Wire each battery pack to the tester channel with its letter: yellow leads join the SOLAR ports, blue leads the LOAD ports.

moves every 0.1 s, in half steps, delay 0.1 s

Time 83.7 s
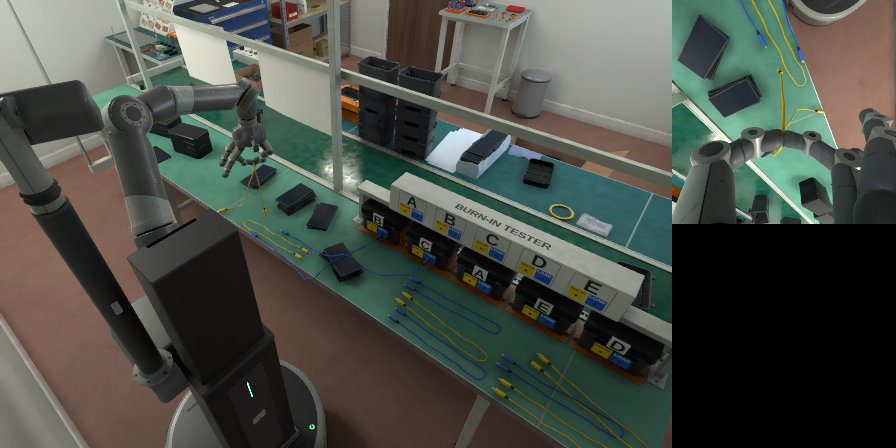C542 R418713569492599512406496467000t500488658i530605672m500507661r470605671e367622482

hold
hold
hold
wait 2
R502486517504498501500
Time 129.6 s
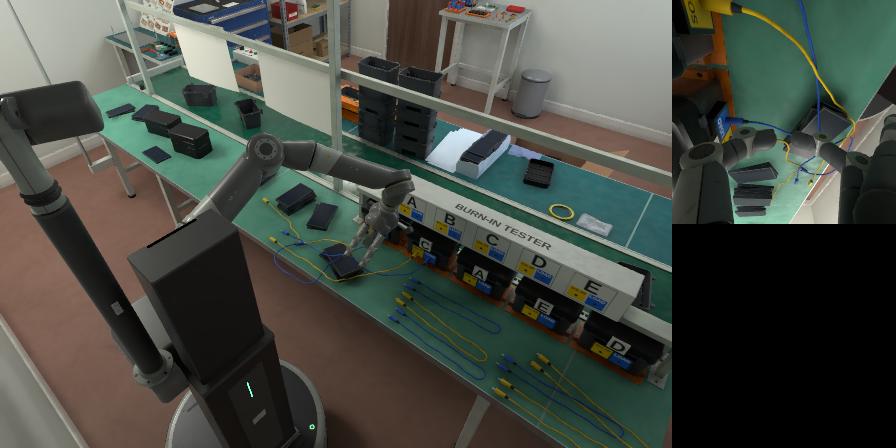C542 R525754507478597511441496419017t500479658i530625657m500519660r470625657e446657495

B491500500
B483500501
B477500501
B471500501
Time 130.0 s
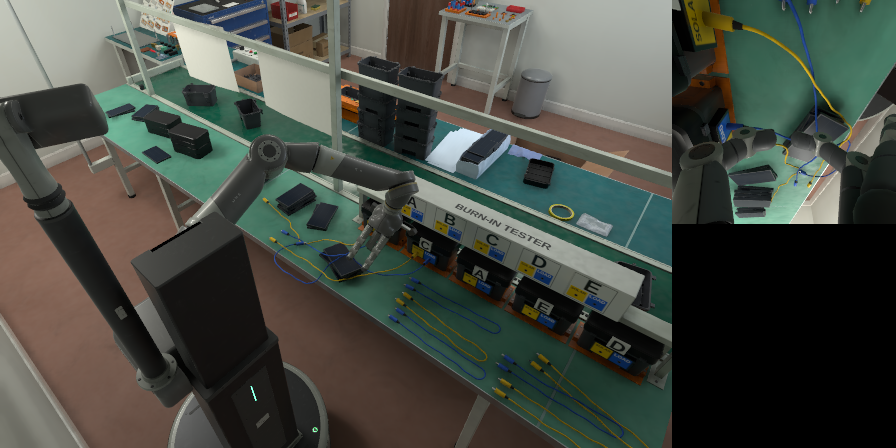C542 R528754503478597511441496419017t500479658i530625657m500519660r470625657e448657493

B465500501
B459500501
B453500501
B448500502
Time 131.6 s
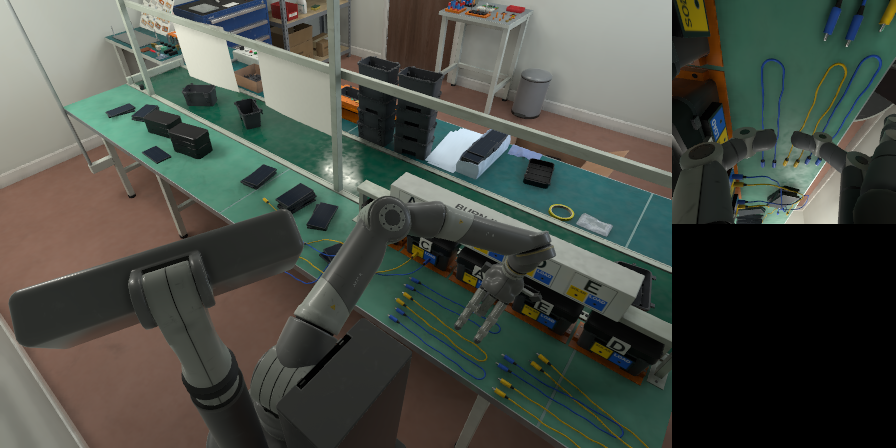C542 R602754436478597511443496418017t500479658i530625657m500519660r470625657e521657425

B437500501
B441500500
B445500502
B450500502
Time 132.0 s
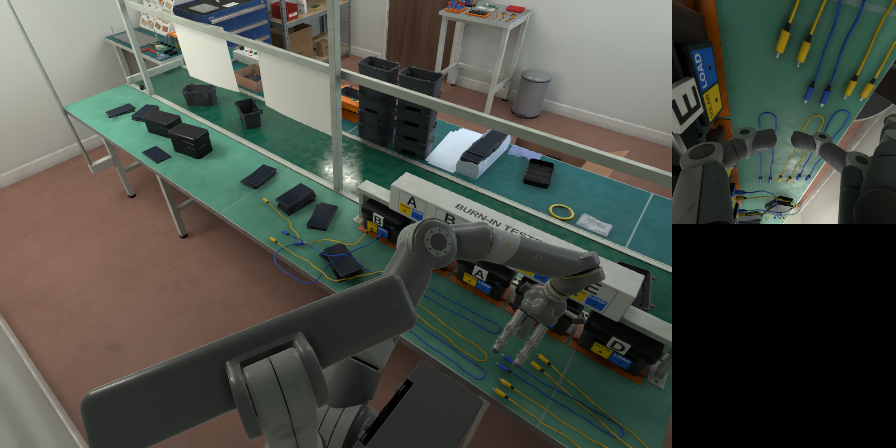C542 R623754418478597511444496417017t500479658i530625657m500519660r470625657e542657406

B454500502
B459500502
B465500501
B472500501
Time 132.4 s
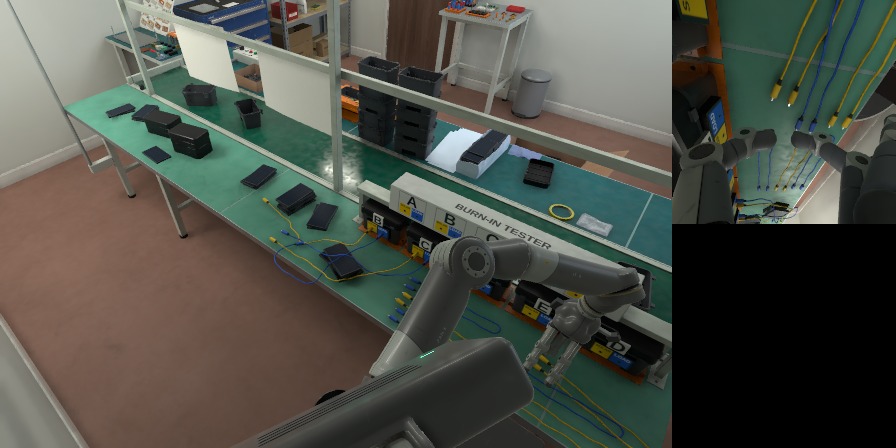C542 R637754406478597511444496417017t500479658i530625657m500519660r470625657e557657392

B478500501
B484500501
B491500500
hold
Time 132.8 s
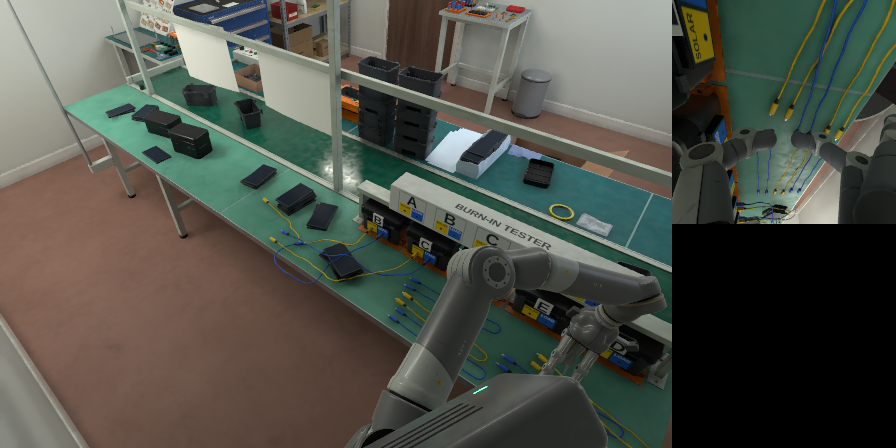C542 R643754400478597511444496417017t500479658i530625657m500519660r470625657e564657386

hold
hold
hold
hold
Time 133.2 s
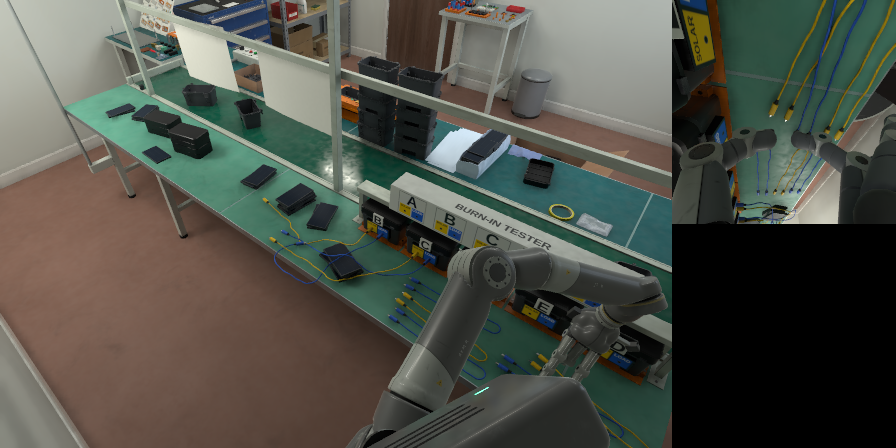C542 R643754400478597511444496417017t500479658i530625657m500519660r470625657e565657385

hold
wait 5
R499524502500502500500
R501550504500506500500
R505578505500510500500
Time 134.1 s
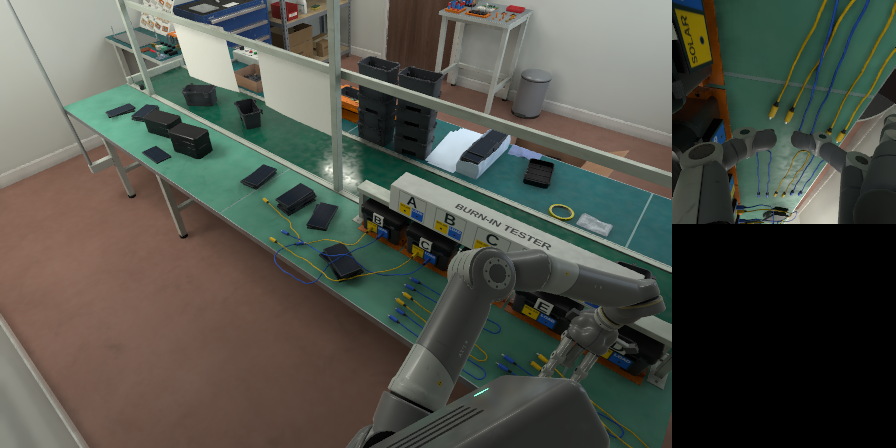C542 R643758400478597511443496418017t500479658i530625657m500519660r470625657e565658386

R505590505501510498500
R503578505501508498500
R501554502501506498500
R501534502
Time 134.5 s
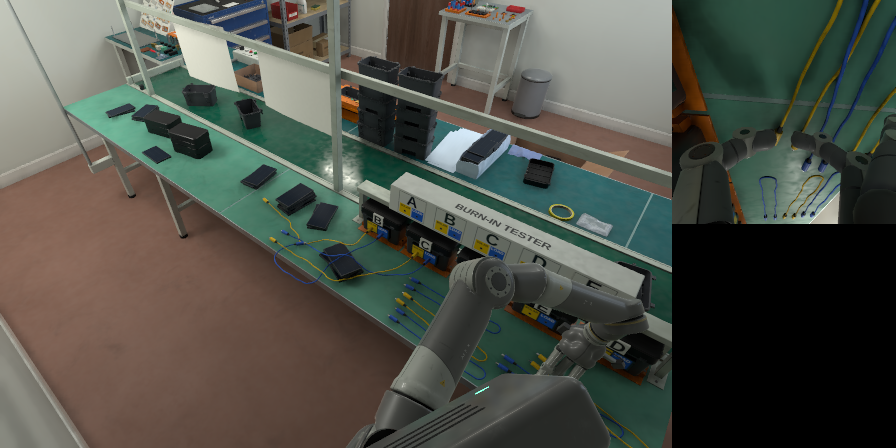C542 R644775402479597512438496422017t500479658i530625657m500519660r470625657e568668388

R500520500
R500508500
hold
hold
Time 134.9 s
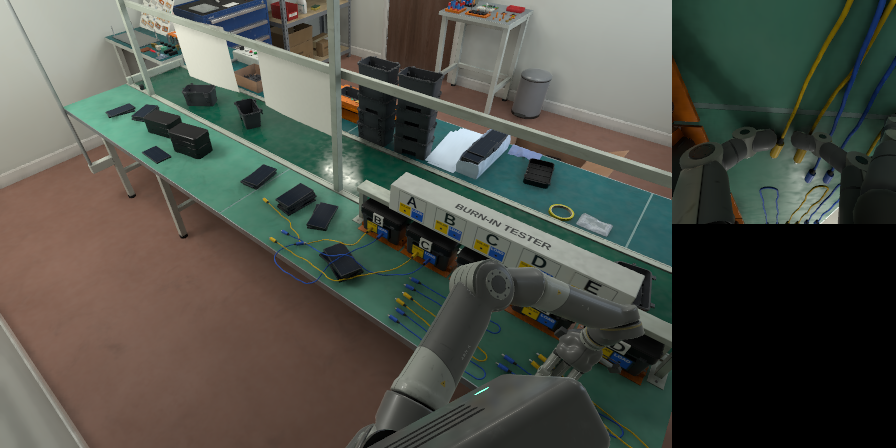C542 R644779402479597513437497422017t500479658i530625656m500519660r470625657e569671388

Rt500501500
Rt500505500m500495500
hold
Rt500504500m500495500
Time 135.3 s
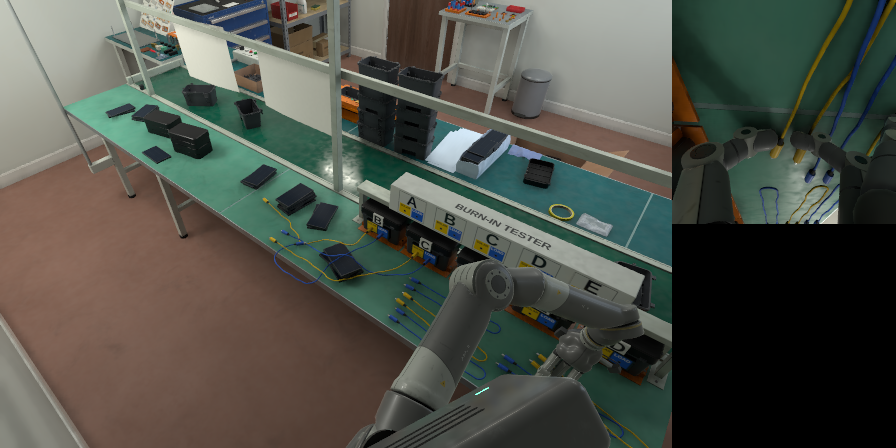C542 R644779402479597512437497422012t500481658i530625656m500517660r470625657e569671388

Rt500504500m500495500
Rm500495500
Rt500504500m500495500
Rt500504500m500495500
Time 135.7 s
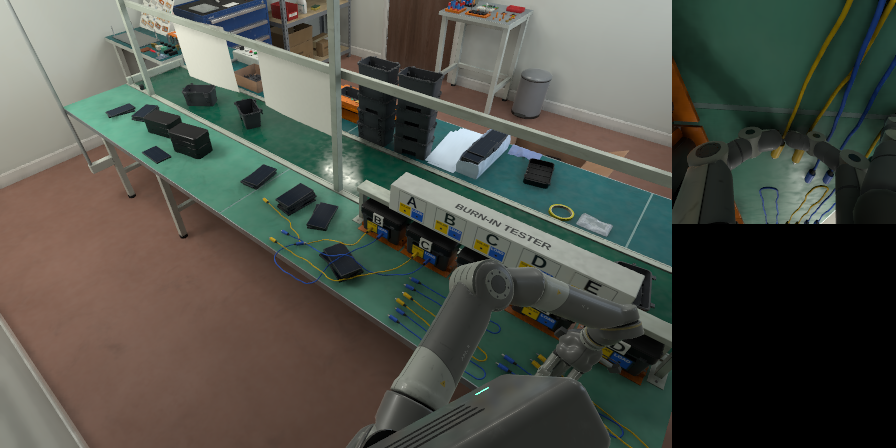C542 R644779402479597512437497422003t500485658i530625657m500511660r470625657e569671388

Rt500501500m500495500
R500496500m500499499
R500488500t500503498i500497502m500494496r500497502
R500480500t500506496i500493506m500490494r500493506
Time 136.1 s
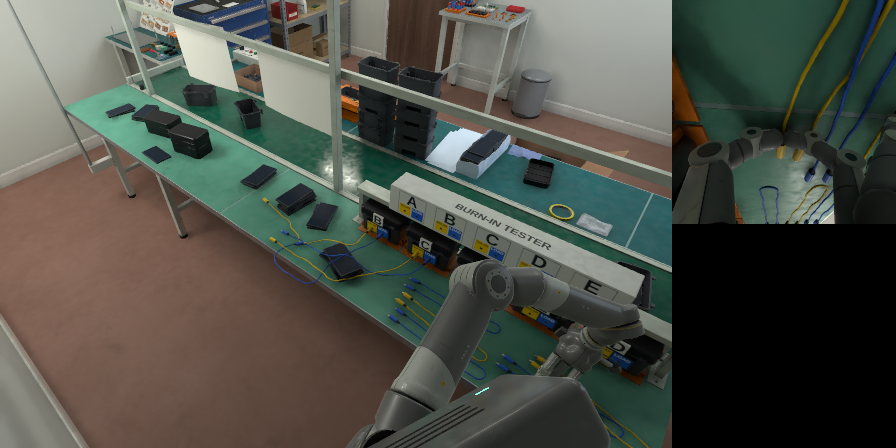C542 R644778402479597512437497422000t500486658i530625657m500509661r470625657e569671388

R500472500t500505497i500493506m500493496r500493506
R500460500t500504498i500492506m500494497r500492506
R500446500i500492506r500492506
R498448499499500502500i500492506r500492506
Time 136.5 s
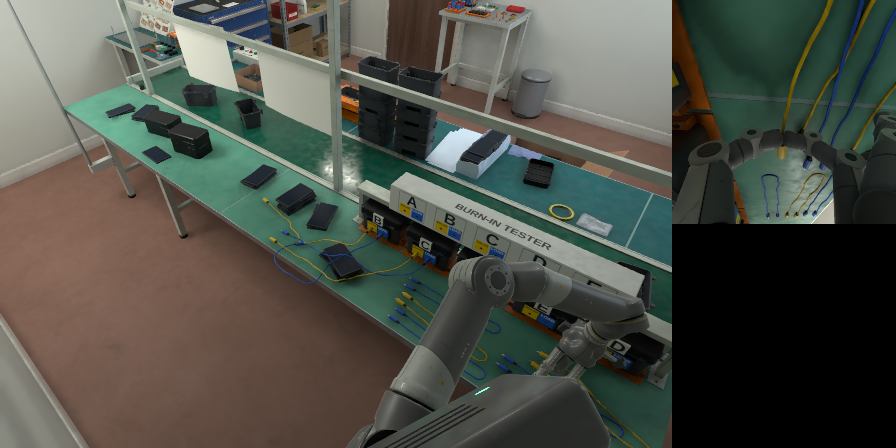C542 R644771402480597513437497422000t500486658i530616664m500508660r470616664e567667388

R498466499i500492505r500492505
R500484500i500492505r500492505
R502494501i500492504r500492504
Ri500492504r500492504
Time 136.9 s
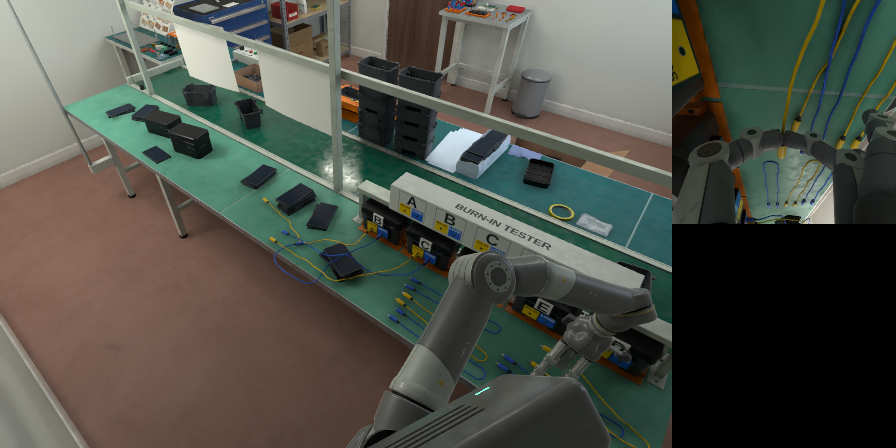C542 R644764402479597512437496422000t500486658i530606671m500508660r470606671e566662387

R500500500
Ri500496502r500496502
hold
hold
R503500495500510500500
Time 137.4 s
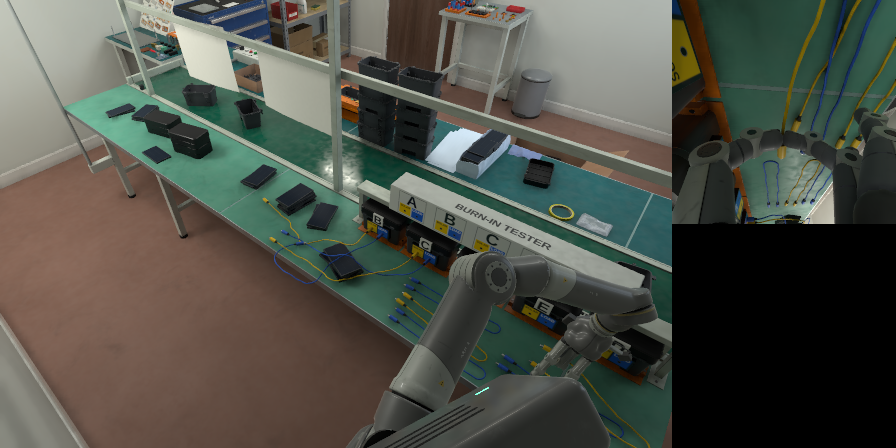C542 R644764402479597512437496422000t500486658i530599674m500508660r470599674e567662386

R505500489500524500500
R509500482499538502500i500499501r500499501
R512500476499548504500t500505498i500498501m500493496r500498501
R516500471499556504500t500506497i500497501m500492495r500497501
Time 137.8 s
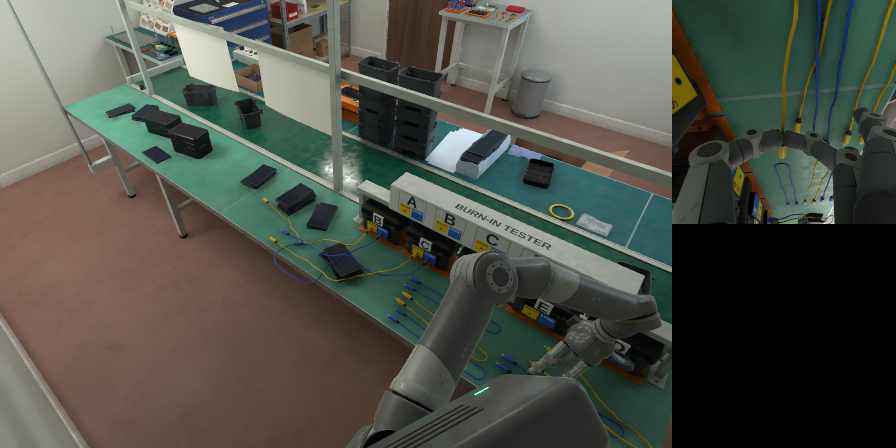C542 R646764399481597516422495438000t500486658i530598675m500508660r470598675e567661386

R516500471501558504500i500497501m500490494
R513500473501558504500t500507496m500489494
R513500473501560504500m500488493r500499501
R515500473501560504500
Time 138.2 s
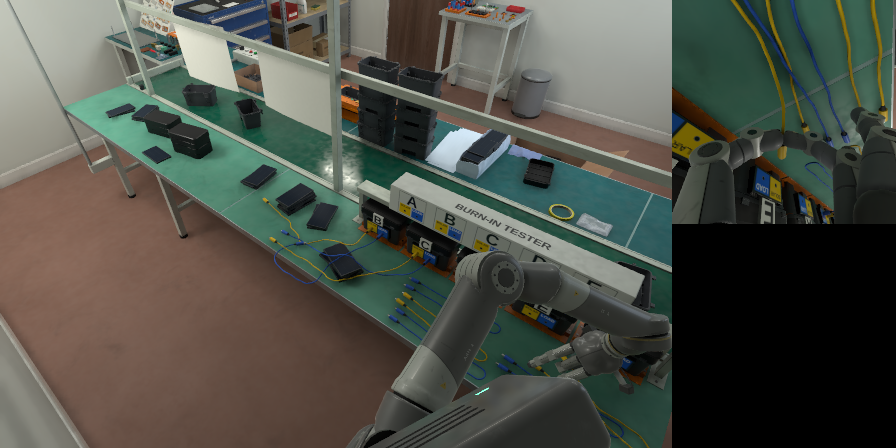C542 R650764393487596524403492479000t500487658i530595676m500508660r470595676e568659383

R516502471501558504500t500508496e496494499
R516502471501558502500e496494501
R513502473503558503500e494490498
R515500475503558503500
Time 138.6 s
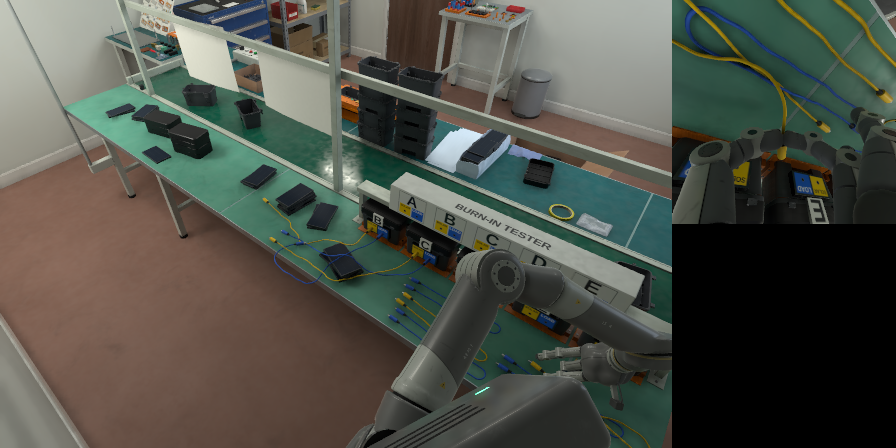C542 R653765387497595530404489525000t500487658i530595676m500508660r470595676e568656383

R518502480503556503500
R529512501502542501500
R536520522500526500500
R529518524500512500500
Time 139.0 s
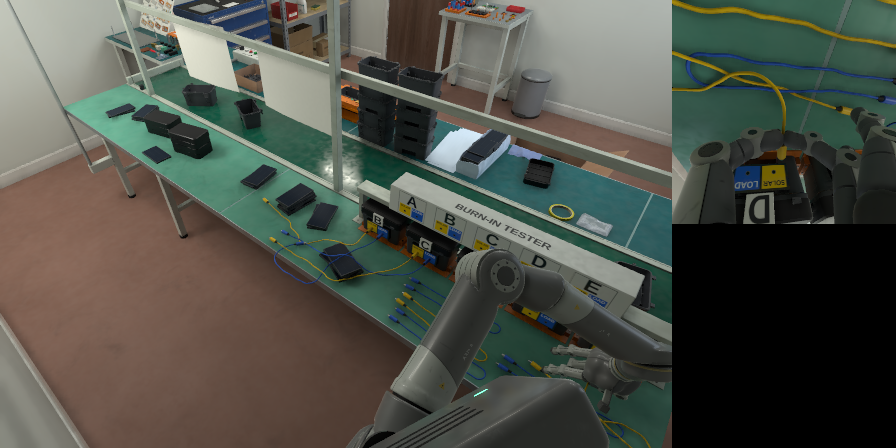C542 R659767385506595531420486558000t500487658i530595676m500508660r470595676e568656382

R514510516
R504502507t500506496i500499501m500489494
Rt500504497m500493496r500499500
R500500500t500504498m500494497r500501500
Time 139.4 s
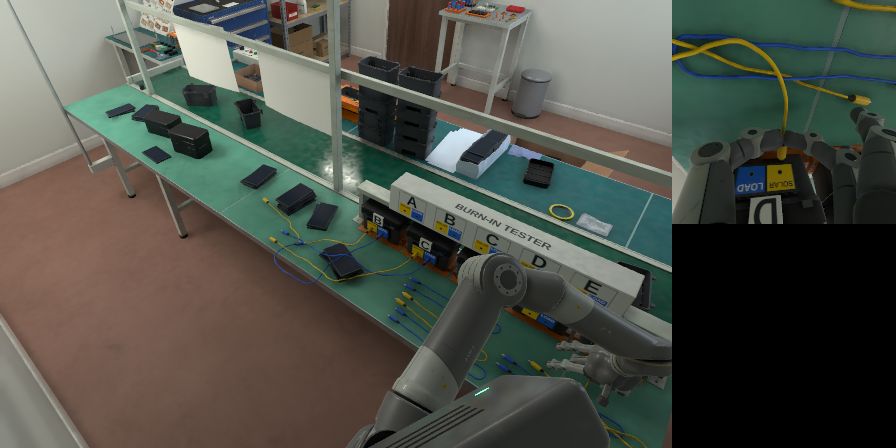C542 R662769388507595531422486561000t500487658i530595676m500508660r470594677e570659383

Ri500501499r500502499
Ri500502499
Rr500502499
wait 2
R511496513497500503500
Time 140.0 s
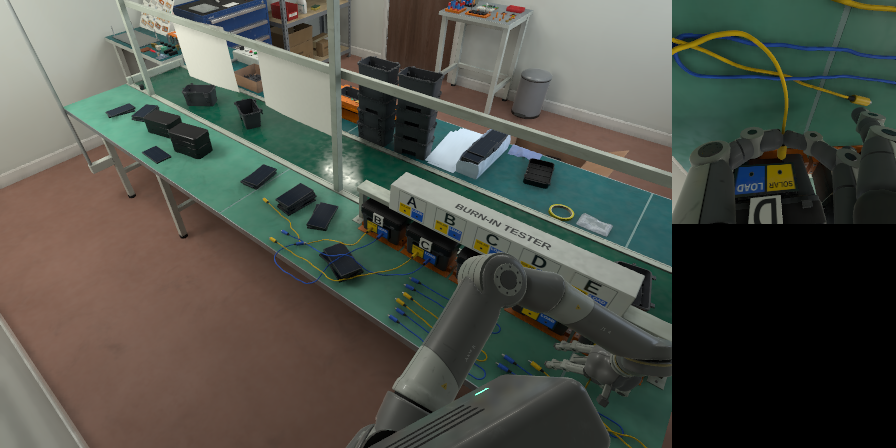C542 R662769388507595531421486560000t500487658i530597675m500508661r470597676e570659383

R522490525494500507500
R524490527492500506500
R522492525493500504500
R515498521
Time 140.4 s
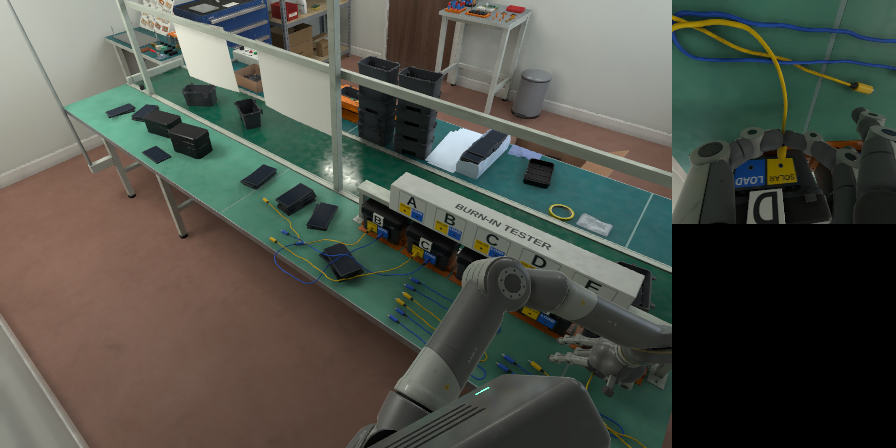C542 R666767392504596527422486561000t500487658i530597675m500508661r470597675e572662382

R509506515
R506508510500500500500
R508506510
R506502508
